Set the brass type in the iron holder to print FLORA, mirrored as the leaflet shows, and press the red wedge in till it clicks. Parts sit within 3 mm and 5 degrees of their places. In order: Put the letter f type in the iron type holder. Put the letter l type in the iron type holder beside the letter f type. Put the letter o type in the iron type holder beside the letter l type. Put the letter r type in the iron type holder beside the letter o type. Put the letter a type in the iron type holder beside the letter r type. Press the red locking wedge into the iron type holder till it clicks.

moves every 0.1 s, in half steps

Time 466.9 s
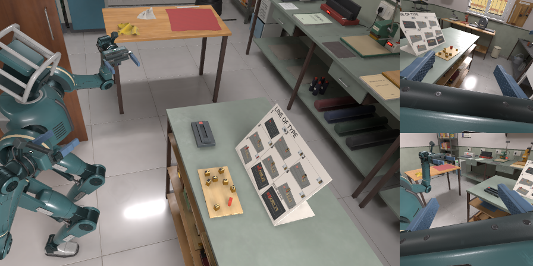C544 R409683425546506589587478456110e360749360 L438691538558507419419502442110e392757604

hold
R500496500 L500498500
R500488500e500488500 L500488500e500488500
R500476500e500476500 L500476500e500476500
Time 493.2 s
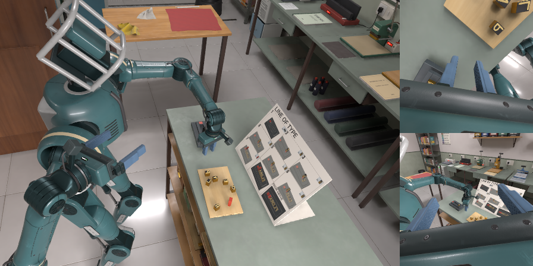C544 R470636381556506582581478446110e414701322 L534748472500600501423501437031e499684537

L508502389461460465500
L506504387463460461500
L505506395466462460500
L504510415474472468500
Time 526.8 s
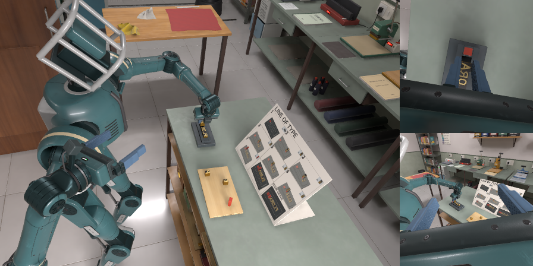C544 R470636381556506582581478446110e414701322 L528751526490590543598500521020e485690559

L502510500
L502512500
L500510500
L500510500
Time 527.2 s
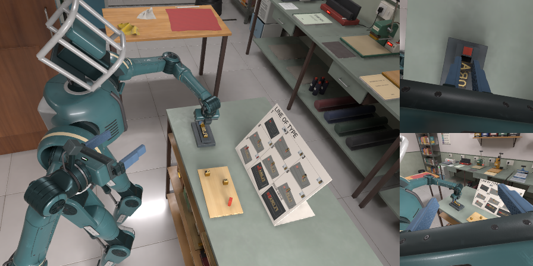C544 R470636381556506582581478446110e414701322 L528753526490590543598500521020e485691559

L500510498
L500510498
L500510500
L500510500
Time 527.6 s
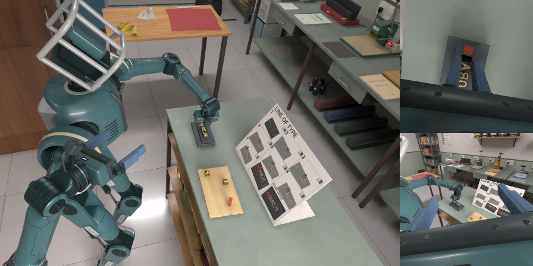C544 R470636381556506582581478446110e414701322 L528755526490590542598500521020e485692558

L500510498
L500508498
L500506498
L500504498
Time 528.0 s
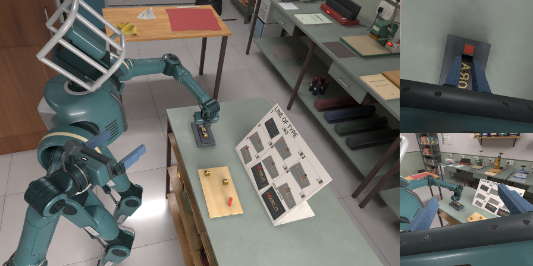C544 R470636381556506582581478446110e414701322 L528757525490590543598500521020e485693558

L500502498
L500502498
hold
hold
L500502498500500500511
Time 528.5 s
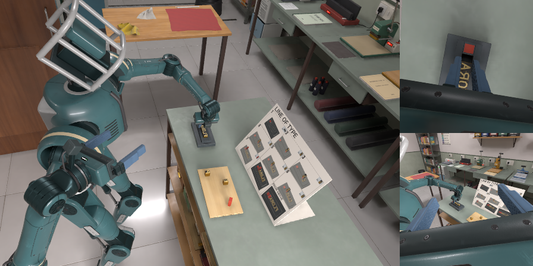C544 R470636381556506582581478446110e414701322 L528757525490590543598500521020e485693557

hold
hold
hold
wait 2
L500494500
